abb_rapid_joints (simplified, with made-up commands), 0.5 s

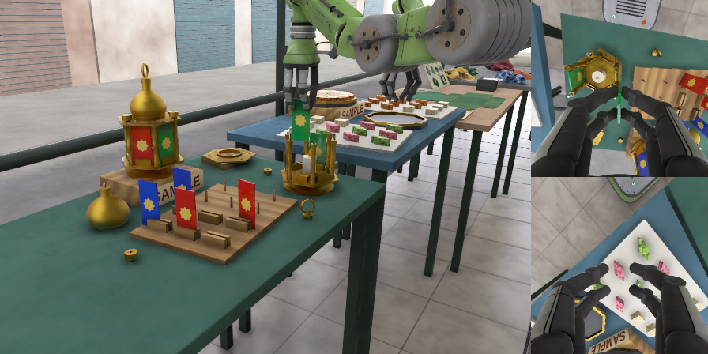R joints 40 -18 78 54 119 149 27, 391 -461 202, 0 0 -100, 61 79 0, 28, tips 19 -22 146, 18 22 146, -18 22 146, -18 -22 146. L joints -29 1 67 48 113 156 59, 486 -28 232, -1 0 -100, -13 99 0, 0, tips 19 7 146, 18 -7 146, -18 -7 146, -18 7 146. Torso joints 797. Base. Camera -38 878 422, 54 -77 -34, -82 -57 0
T_ROB_R: MoveAbsJ [40.2,-18.1,77.5,53.6,119.0,148.8,26.5], v10, fine, tool0;
T_ROB_R: g_MoveTo 28.4;
T_ROB_R: Set_thumb [18.8,-22.2,146.4];
T_ROB_R: Set_index [18.4,22.3,146.5];
T_ROB_R: Set_middle [-18.4,22.2,146.4];
T_ROB_R: Set_ring [-18.4,-22.1,146.4];
T_ROB_L: MoveAbsJ [-29.0,0.9,66.7,48.0,113.1,156.1,59.5], v10, fine, tool0;
T_ROB_L: g_MoveTo 0.0;
T_ROB_L: Set_thumb [18.6,6.8,145.6];
T_ROB_L: Set_index [18.4,-6.5,146.2];
T_ROB_L: Set_middle [-18.4,-6.6,146.2];
T_ROB_L: Set_ring [-18.4,6.7,146.1];
Set_torso [796.9];
Set_base [0.0,0.0,0.0];

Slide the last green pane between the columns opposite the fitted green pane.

T_ROB_R: MoveAbsJ [40.2,-18.1,78.1,53.2,118.6,149.2,26.2], v10, fine, tool0;
T_ROB_R: g_MoveTo 28.7;
T_ROB_R: Set_thumb [18.1,-22.6,146.3];
T_ROB_R: Set_index [18.4,22.6,146.5];
T_ROB_R: Set_middle [-18.4,22.9,146.4];
T_ROB_R: Set_ring [-18.4,-21.9,146.4];
T_ROB_L: MoveAbsJ [-29.8,1.9,59.5,50.1,121.8,145.7,69.4], v100, fine, tool0;
T_ROB_L: Set_thumb [18.6,-13.4,133.7];
T_ROB_L: Set_index [18.4,22.5,127.2];
T_ROB_L: Set_middle [-18.4,23.5,126.4];
T_ROB_L: Set_ring [-18.4,-23.2,127.2];
Set_torso [794.1];
Set_base [0.0,0.1,0.0];
